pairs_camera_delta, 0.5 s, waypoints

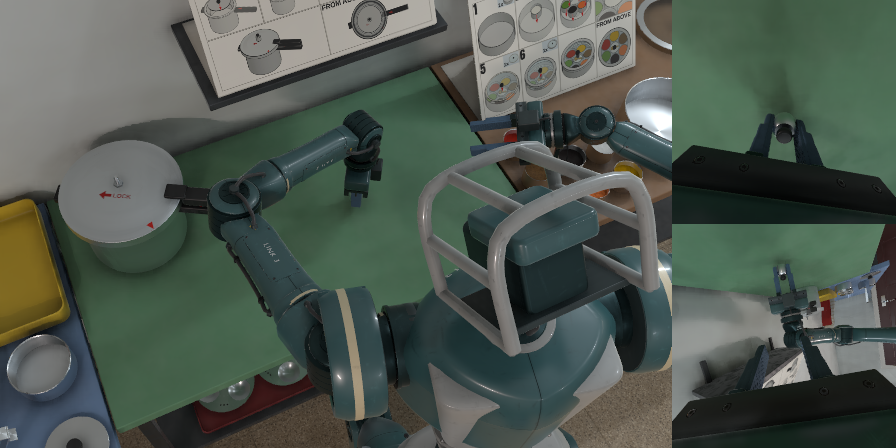R 261 -159 1365, -96 8 29, -9 85 -51, 46. L 43 -61 1523, -2 52 85, 12 -85 52, 27. Base. Camera 1307, 0 -52 -86

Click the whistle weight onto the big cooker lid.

R: position x=+0 y=+0 z=+0 | L: position x=-129 y=-10 z=-156 rotation rx=-0.1 ry=+0.0 rz=-0.1 grip=-27
